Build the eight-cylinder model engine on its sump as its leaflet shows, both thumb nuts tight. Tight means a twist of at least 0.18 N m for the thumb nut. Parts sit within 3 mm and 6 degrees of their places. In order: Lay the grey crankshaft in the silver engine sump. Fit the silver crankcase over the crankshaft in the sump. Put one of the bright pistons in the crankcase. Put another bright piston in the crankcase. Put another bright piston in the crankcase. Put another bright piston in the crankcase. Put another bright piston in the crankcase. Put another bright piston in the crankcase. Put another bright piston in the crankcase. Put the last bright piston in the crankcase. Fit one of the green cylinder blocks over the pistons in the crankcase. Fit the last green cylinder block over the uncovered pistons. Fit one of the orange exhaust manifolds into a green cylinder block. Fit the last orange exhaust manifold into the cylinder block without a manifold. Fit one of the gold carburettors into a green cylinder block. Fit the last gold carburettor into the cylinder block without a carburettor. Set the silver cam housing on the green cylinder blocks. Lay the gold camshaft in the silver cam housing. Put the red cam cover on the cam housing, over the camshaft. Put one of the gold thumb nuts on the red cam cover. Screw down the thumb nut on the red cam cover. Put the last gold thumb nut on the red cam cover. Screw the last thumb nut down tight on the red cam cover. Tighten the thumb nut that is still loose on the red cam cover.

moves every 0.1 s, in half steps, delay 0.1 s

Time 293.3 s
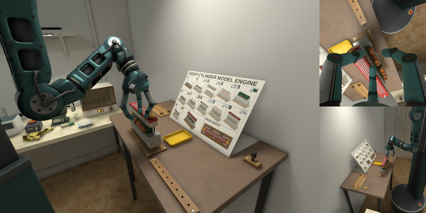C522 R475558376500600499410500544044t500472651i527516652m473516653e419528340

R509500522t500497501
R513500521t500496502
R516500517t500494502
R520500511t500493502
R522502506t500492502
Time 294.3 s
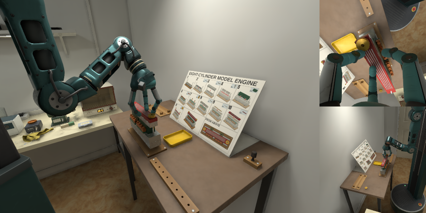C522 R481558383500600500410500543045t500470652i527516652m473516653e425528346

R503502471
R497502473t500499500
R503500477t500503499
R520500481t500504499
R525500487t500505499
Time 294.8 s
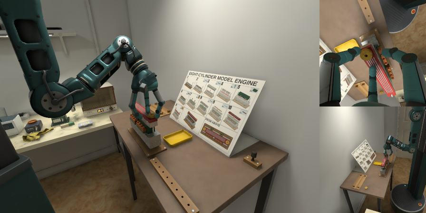C522 R483558377500600500410500544051t500462654i527516652m473516653e423528344

R517500493t500505499
hold
hold
hold
R498482501
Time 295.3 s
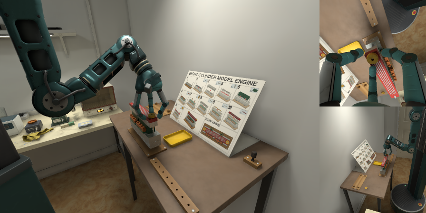C522 R486558375500600500410500544046t500468652i527516652m473516653e424528345

R500464504500498500500
R494462522500490500500
R484468544500480500500
R468476572500468500500
R459482593500458500500
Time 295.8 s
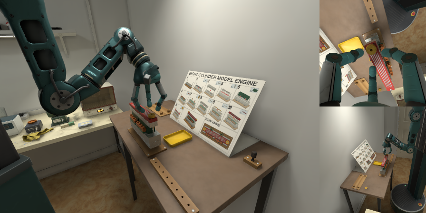C522 R484551379500600500407500537046t500468652i527516652m473516653e427528348

R452488607500450500500
R450492613501446502500
R451498614501446502500
R453504614501446502500
R452512616503446501500
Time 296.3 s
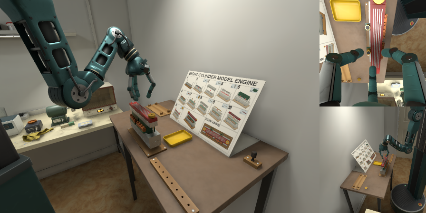C522 R473548406501600499400501496046t500468652i527516652m473516653e430527357

R451518614503446501500
R450528613503448501500
R452540612501448502500
R456556606501450502500
R461570597503454501500
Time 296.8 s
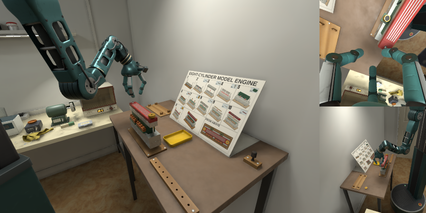C522 R460554434501600499413500451046t500468652i527516652m473516653e431525369

R467586577503464503500
R477592553503476503500
R486580528503486501500
R494558511
R499532503
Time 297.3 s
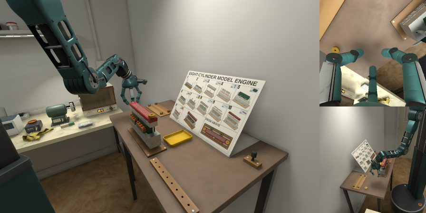C522 R453574452500600498430499428046t500468652i527516652m473516653e430523375

R502514499
hold
hold
B501500500
B510500500
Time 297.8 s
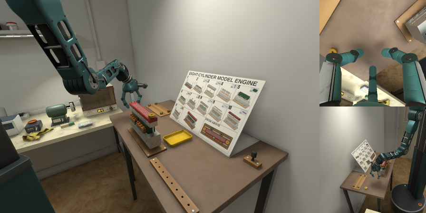C522 R453578452500600500430500428046t500468652i527516652m473516653e430523375

B525500500
B540500501
R505506511 B548500501
B547500501
B536500501
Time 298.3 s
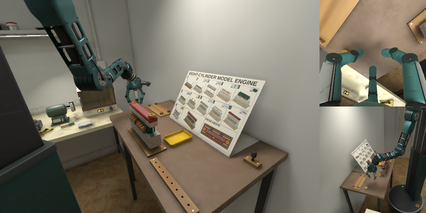C522 R458577464500600500431500428046t500468652i527516652m473516653e435523387

B519500500
hold
hold
hold
hold
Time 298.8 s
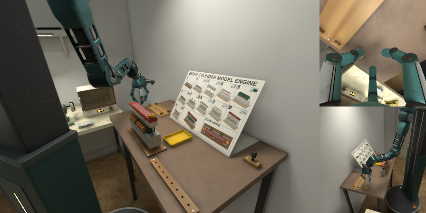C522 R461578474500600500431500428046t500468652i527516652m473516653e439523396

hold
hold
hold
hold
hold
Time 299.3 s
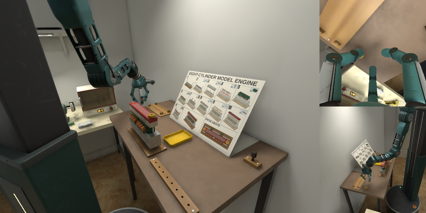C522 R462578474500600499431499428046t500468652i527516652m473516653e439523396

hold
R496514517500494500500
R490530533500486500500
R480546550500478500500
R474556557500472500500
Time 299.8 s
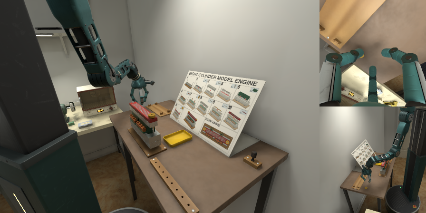C522 R461580477500600500434500425046t500468652i527516652m473516653e439523398

R475550554502474499500
R482538540502480499500
R491520521
R499506507503496501500
hold
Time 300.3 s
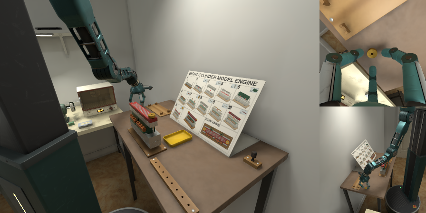C522 R456591488500600499449499414046t500468652i527516652m473516653e439518409

hold
hold
hold
hold
R501500502
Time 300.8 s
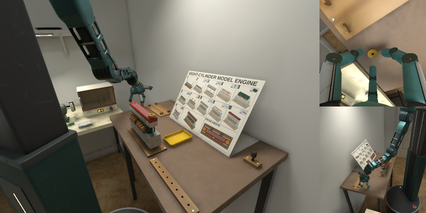C522 R456591488500600500449500414046t500468652i527516652m473516653e439518409

hold
hold
hold
R500514500t500503500i498499500m503498500
R500526500t500502499i498499499m503498499
R500532500t500505499i493496498m507496498
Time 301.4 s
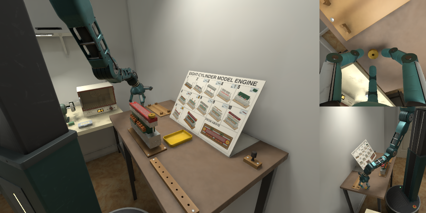C522 R456593488500600500449500414044t500470652i526515652m474515653e439518409

R500528500t500501500i500500501m501500500
R499516498t500503499i497498499m503498499
Rt500500501i501500501m499501501
R500502500t500501500i498499500m502499500
Rt500504499i494497498m506497498
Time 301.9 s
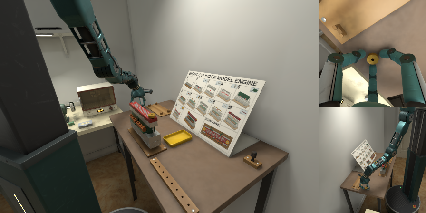C522 R456597488500600500449500414036t500473652i523513652m478513652e440516411

Rt500507497i490494496m510494496
Rt500501501i500500501m500500501
R500500500t500501502i504502502m496502502
Rt500498501i501501501m499501501
Rt500504499i493496498m507496498
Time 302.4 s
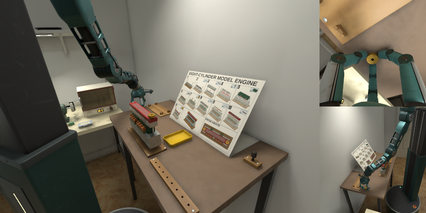C522 R456597488500600500449500414030t500477652i521512652m480511652e440516412

Rt500507497i489493496m512493496
Rm510494496
Rt500507498
hold
hold
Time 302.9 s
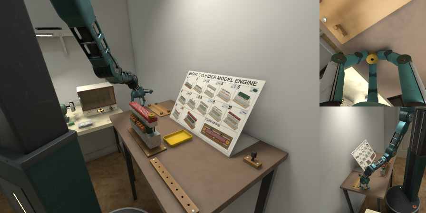C522 R456598488500600500449500414023t500478651i517510651m484509651e440516411

R500484500i492495496
R502462499
R509432501500502500500
R518410497
R527388497498504501500
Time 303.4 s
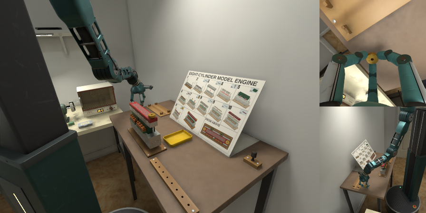C522 R457588488500600500448500414023t500478652i517510651m484509651e439518409

R532378498498506501500
R532382499
R528398499498504501500
R522422500497504499500
R515446500
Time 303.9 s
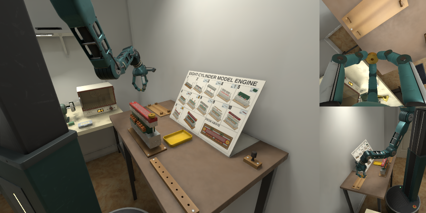C522 R464560487500600500445500416023t500478652i517510651m484509651e442518409

R508474499
R502490499
R500498500
hold
hold
B494500500
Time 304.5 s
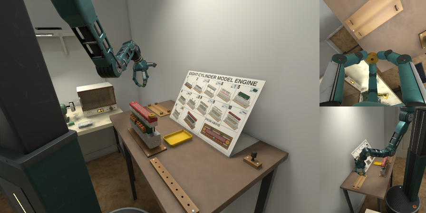C522 R466555487500600499445500417023t500478652i517510651m484509651e443516411

B482500500
B469500500
B457500500
B447500500
B439500501
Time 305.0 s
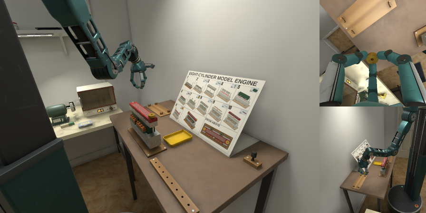C522 R462555478500600499445499417023t500478652i517510651m484509651e439516401

B434500501
B432500501
B433500500
B436500500
B442500500
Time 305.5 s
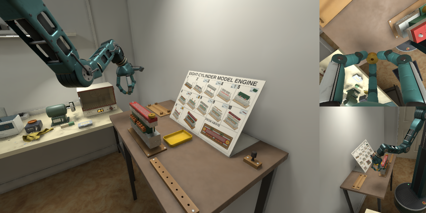C522 R448555447500600499445500417023t500478652i517510651m484509651e426516370

B450500501
Rt500507497i492494497 B461500501
Ri492494497 B473500500
Ri492494497 B487500500
Ri492494496
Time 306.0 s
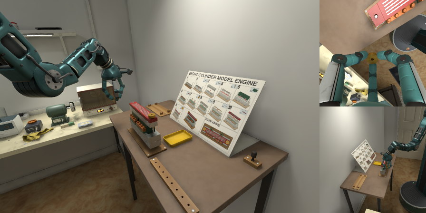C522 R438554424500600500445500416023t500479652i517510651m484509651e417516348

Ri492494496
Ri492494496
Ri492494496
Ri492494495
Ri492494495m507496497
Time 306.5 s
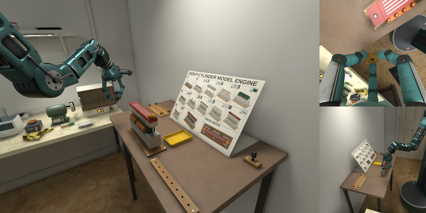C522 R439555425500600499445499416023t500479652i517510652m484509651e416516348

Ri492494496
Ri493494496
Ri493494496
Rt500506497i493494496
R504498498i493494496
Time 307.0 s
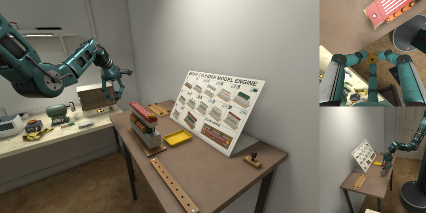C522 R439555424500600499445500416023t500479652i517510651m484509651e416516348

R514496496500502500500i493494496
R531492496500506500500i493494496
R552490495500510500500i493494496
R569490495500512500500i493494496
R575494493500512500500i493494496
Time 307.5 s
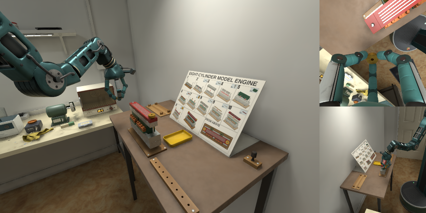C522 R444554424500600499442500419023t500478651i517510651m484509651e419516348

R570500492502512499500i493494496
R550508494502508499500i493494496
R528514495500506500500i493494496
R513508499i493494496
Ri493494496
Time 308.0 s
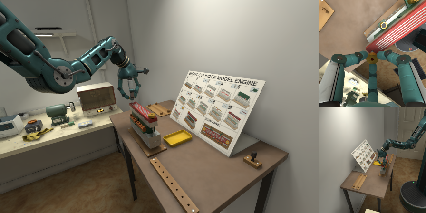C522 R459554422500600500435500424023t500478651i517510651m484509651e425514349

Ri493494496
Ri493494496
Ri493494496
Ri493494496
R499500498i493494496
Ri493494496m507495496
Ri493494496
Ri493494496
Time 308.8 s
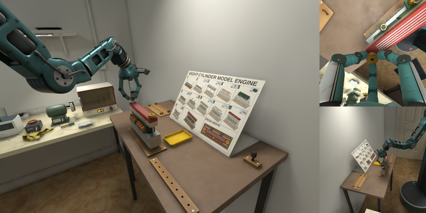C522 R460555422500600500435500424023t500478651i517510651m484509651e425514349

Ri493494496
Ri493493496
R497502499i493493496
R496506500501500502500i493493496m507495497
R496508500i493493496
R499508498i493493496
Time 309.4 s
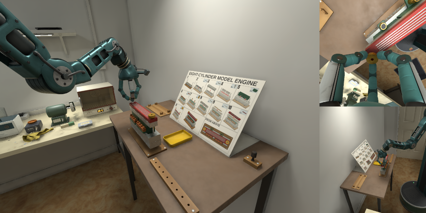C522 R459556422499600500435500424023t500478651i517510651m484509651e425514349

R500508500i493493496m507495496
R500508500i493493496m507495496
R500506500i493493496m507495496
R499506498i493493496
R499506498i493493496m507495497
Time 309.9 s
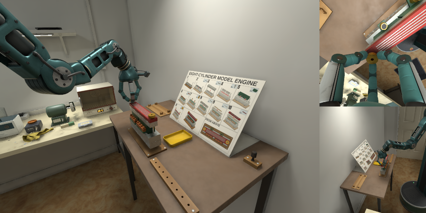C522 R459557422499600500435500424023t500478651i517510651m484509651e425515348

Ri493493496m507495497
Ri493493497m506495497
Ri493493497m507495497
Ri493493496m506495496
R499502498500510500500i493493496m506495497
R497502499500526500500i494493496m506495497
R497500499500554500500i494493496m506495496
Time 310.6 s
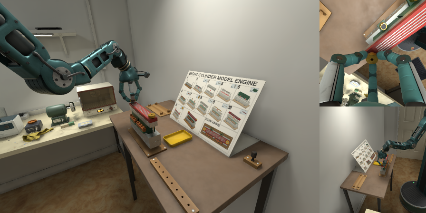C522 R459558422499600501431500427023t500478651i516509651m484509651e424515348

R498502501498580501500i494493496m507495496
R498502501498594501500i494493497m506495497
R498500501500598500500i495493497m506495497
R498500501500600500500i494493497m506495497
R498500501497600499500i495493497m507494497
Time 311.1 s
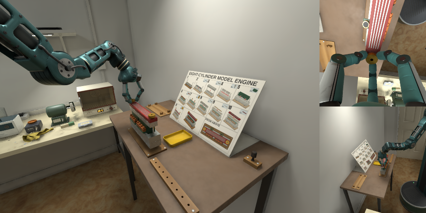C522 R459558422499600502400499492023t500478651i516509651m484509651e423510356

R500500500497600499500i495493497m506494497
R500500500498600501500i495493497m507494497
R501500502500598500500i495493497m507494497
R501500502500596500500i495493497m507494497
R500500500498570501500i495493496m507494496
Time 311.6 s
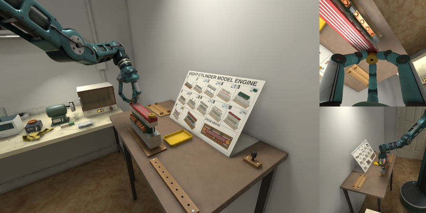C522 R459558423501600501430499571023t500478651i516509651m484509651e427495370

R501500497498534501500i495493497m507494496
Ri495493497m507494496
R499500498i494493497m507494496
R499500498500500500500t500506498i495494497m506494497
Rt500503499i498497499m503497499
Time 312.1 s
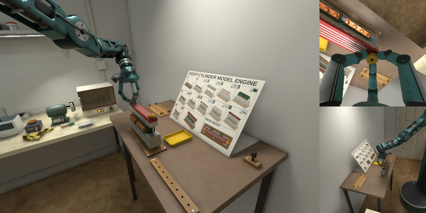C522 R459558422501600501448500586023t500478651i516509651m484509651e430486376

R499500498t500499500i501500500m501500500
R498500496498498501500m499500500
R500500496498496501500t500498500i501501500m499501500
R501500497498480501500t500497500i502501500m499501499
R501500497500460500500t500496500i504502500m498501499
R498500501500430500500t500494501i508504501m492505500
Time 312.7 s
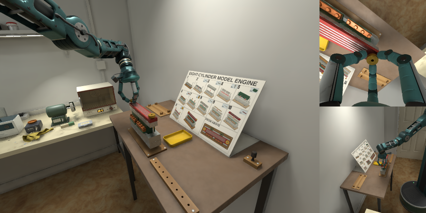C522 R460558422500600500444500583028t500476651i518510651m481511652e430487375

R498500501500404500500m491505500
R500500500500390500500t500496501i506503501m493504501
R499500498500384500500m498501500
R499500498502384499500
R501500497502384499500
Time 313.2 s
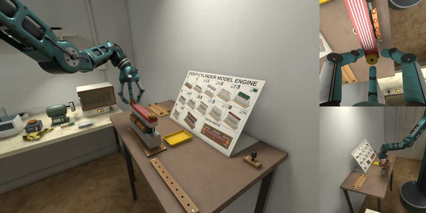C522 R459558422499600499401500515045t500469652i526515652m472516652e424505362

R501500497500384500500
R502500499500386500500
R503500501502418499500m500500501
R503500501502460499500
hold
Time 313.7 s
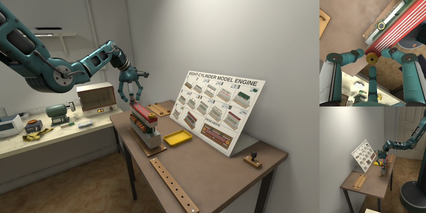C522 R459558422500600500430500429045t500469652i527515652m473516652e424514349

hold
hold
R499500498
R496500495
R487500484
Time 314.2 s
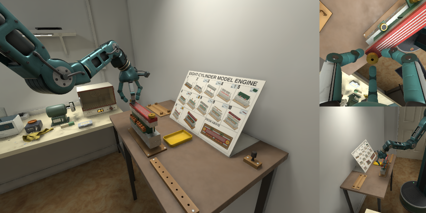C522 R459558422500600500433500425046t500469653i527515652m473516653e424514349

R481500475
R491500473
R502502478
R505502476t500506498
R500502474t500508498
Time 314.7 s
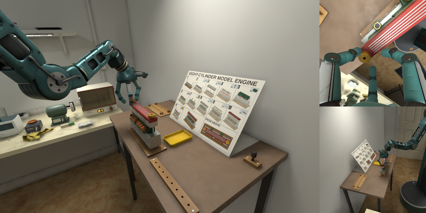C522 R458558417501600501433501425049t500463654i527515652m473516653e423517344

R496502474t500509498
R489500479t500510498
R483500485t500510497
R477500492t500508498
R477500497
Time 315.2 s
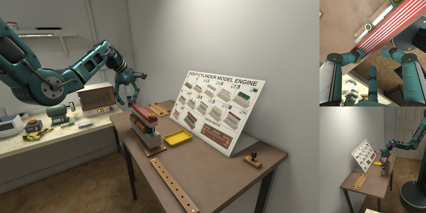C522 R457558412501600500433500426044t500471652i527515652m473516653e422519341

R475500502t500502500
R477500507t500499500
R479500513t500498500
R483500516t500496501
R487500521t500495501
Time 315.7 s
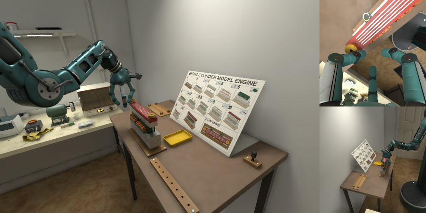C522 R451558413500600500433500426042t500474651i527515652m473516653e420520340

R494502522t500495501
R500502522t500494502
R505500522t500493502
R510500520t500492503
R518502516t500491502
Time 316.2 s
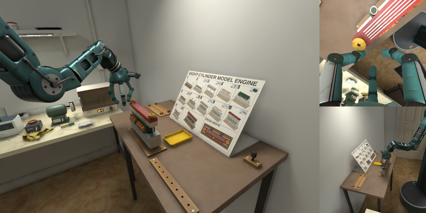C522 R450558418500600500433500425043t500473651i527515652m473516653e419518344

R524502510t500491502
R526502504
R527500497
R526500489
R522500486t500501500
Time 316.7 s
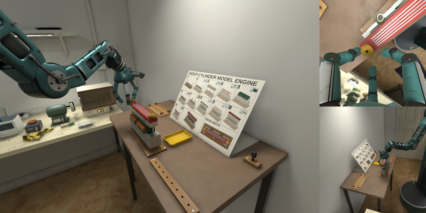C522 R455558420500600500434500425050t500462654i527515652m473516653e422517346

R516500482t500504500
R511500480t500506499
R506500478t500507499
R501500478t500508499
R495500478t500509498
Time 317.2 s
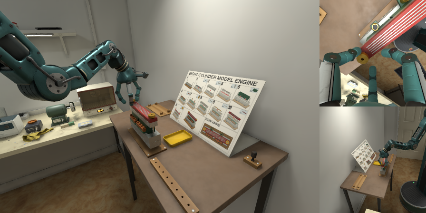C522 R458558416500600500433501425050t500462654i527515652m473516653e423518344

R490500480t500509498
R482500484t500509497
R478500488t500509498
R474500496
R475500502t500503499
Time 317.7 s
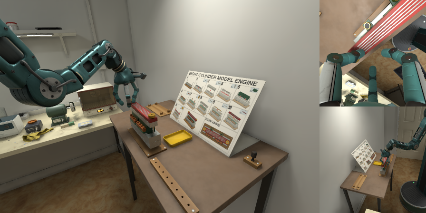C522 R456558412500600500433500426043t500472652i527515652m473516653e421520340

R478500509t500499500
R483500511t500496501
R485500515t500495501
R488502518t500494502
R493502520t500493502
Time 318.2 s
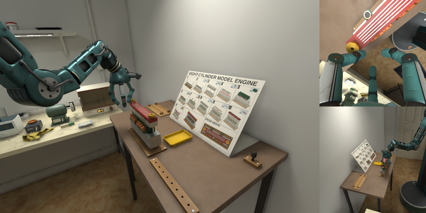C522 R451558414500600500433500426042t500474651i527515652m473516653e419520341

R498502522t500492502
R506500524t500492502
R511500521t500491502
R518500516t500491502
R524502510t500491502
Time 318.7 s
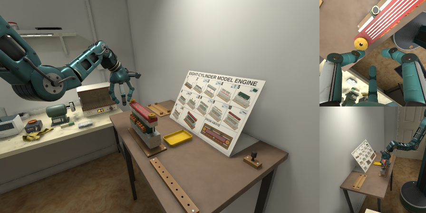C522 R450558419500600500434500425045t500470652i527515652m473516653e420518344

R526502504
R527500497t500496501
R527500491t500499500
R522500486t500503499
R516500482t500505499
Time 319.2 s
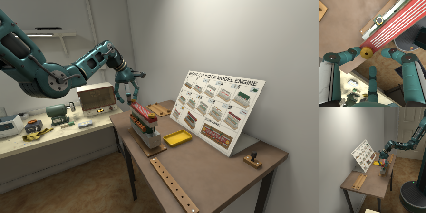C522 R456558419500600500433500425051t500461654i527515652m473516653e422517346

R511500480t500506499
R507500480t500507499
R502500478t500508498
R495500478t500509498
R489500479t500510498
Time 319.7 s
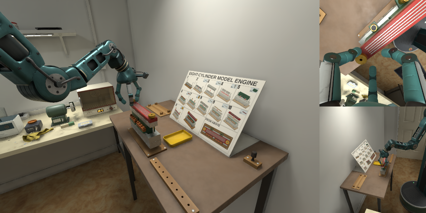C522 R459558415500600500433500426049t500463653i527515652m473516653e423518343

R482500484t500510498
R478500490t500509498
R475500497
R475500502t500501500
R477502507t500498500
